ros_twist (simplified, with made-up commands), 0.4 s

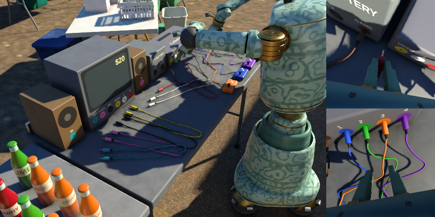R 567 -224 79, 38 0 -93, 1 -100 0, 32. L 619 69 71, 49 13 -87, 27 -96 1, 12. Base. Camera -148 1320 804, 47 -66 -59, -84 -55 -4

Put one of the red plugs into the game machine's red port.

right_twist: {linear: {x: 0.000, y: 0.000, z: 0.000}, angular: {x: 0.00, y: 0.00, z: 0.00}}
right_gripper: {position: 0.032}
left_twist: {linear: {x: 0.009, y: -0.220, z: -0.007}, angular: {x: 0.00, y: -0.02, z: -0.52}}
left_gripper: {position: 0.000}
cmd_vel: {linear: {x: 0.000, y: 0.000}, angular: {z: 0.000}}
